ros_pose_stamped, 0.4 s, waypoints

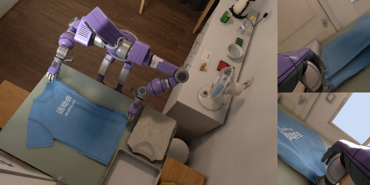R 385 -313 844, 37 0 -93, 93 0 37, 40, tips 15 20 125, 21 74 125, 4 74 125, -13 75 122. L 385 306 843, 35 0 -94, -94 0 -35, 39, tips 15 -20 124, 21 -74 125, 4 -74 125, -13 -74 122. Base. Camera 916 343 2426, -42 -3 -91, -41 90 16
right_pose: {position: {x: 0.3852, y: -0.3128, z: 0.8439}, orientation: {x: 0.696, y: 0.693, z: 0.132, w: 0.132}}
right_gripper: {position: 0.0399}
right_thumb: {thumb_x: 0.0146, thumb_y: 0.0195, thumb_z: 0.1245}
right_index: {index_x: 0.0207, index_y: 0.0744, index_z: 0.1252}
right_middle: {middle_x: 0.0036, middle_y: 0.0744, middle_z: 0.1253}
right_ring: {ring_x: -0.0125, ring_y: 0.0747, ring_z: 0.1216}
left_pose: {position: {x: 0.3847, y: 0.3060, z: 0.8434}, orientation: {x: -0.696, y: 0.696, z: -0.127, w: 0.124}}
left_gripper: {position: 0.0386}
left_thumb: {thumb_x: 0.0150, thumb_y: -0.0199, thumb_z: 0.1243}
left_index: {index_x: 0.0211, index_y: -0.0736, index_z: 0.1252}
left_middle: {middle_x: 0.0039, middle_y: -0.0735, middle_z: 0.1250}
left_ring: {ring_x: -0.0126, ring_y: -0.0741, ring_z: 0.1215}
base: {forward: 0.0000, left: 0.0000, turn_left: 0.000}

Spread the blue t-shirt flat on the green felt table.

right_pose: {position: {x: 0.3891, y: -0.3313, z: 0.8633}, orientation: {x: 0.703, y: 0.700, z: 0.088, w: 0.088}}
right_gripper: {position: 0.0477}
right_thumb: {thumb_x: 0.0145, thumb_y: 0.0153, thumb_z: 0.1245}
right_index: {index_x: 0.0207, index_y: 0.0780, index_z: 0.1252}
right_middle: {middle_x: 0.0036, middle_y: 0.0780, middle_z: 0.1253}
right_ring: {ring_x: -0.0126, ring_y: 0.0788, ring_z: 0.1216}
left_pose: {position: {x: 0.3881, y: 0.3079, z: 0.8650}, orientation: {x: -0.703, y: 0.704, z: -0.069, w: 0.067}}
left_gripper: {position: 0.0484}
left_thumb: {thumb_x: 0.0150, thumb_y: -0.0151, thumb_z: 0.1243}
left_index: {index_x: 0.0211, index_y: -0.0787, index_z: 0.1252}
left_middle: {middle_x: 0.0039, middle_y: -0.0784, middle_z: 0.1251}
left_ring: {ring_x: -0.0126, ring_y: -0.0789, ring_z: 0.1215}
base: {forward: -0.0001, left: 0.0000, turn_left: 0.000}
